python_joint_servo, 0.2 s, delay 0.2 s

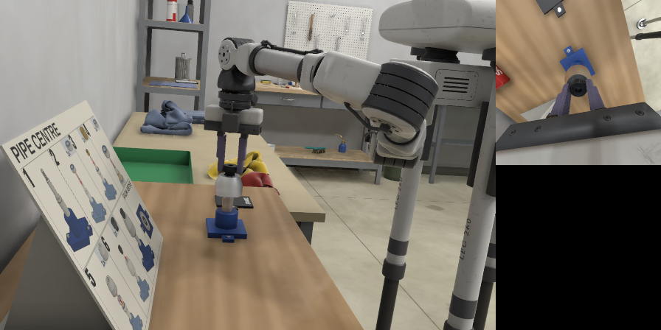R joints -70 107 72 126 -115 -94 -133, 596 13 141, -1 0 -100, -96 29 1, 29. Torso joints 609. Base. Camera 728 1038 386, -16 -96 -23, -99 14 8
arm.servo_j([-1.215, 1.876, 1.258, 2.200, -2.007, -1.635, -2.322])
arm.gripper.move(0.029)
torso.move(0.609)
base.move(0.000, 0.000, 0.000)

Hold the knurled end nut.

arm.servo_j([-1.186, 1.786, 1.218, 2.199, -1.960, -1.718, -1.468])
arm.gripper.move(0.000)
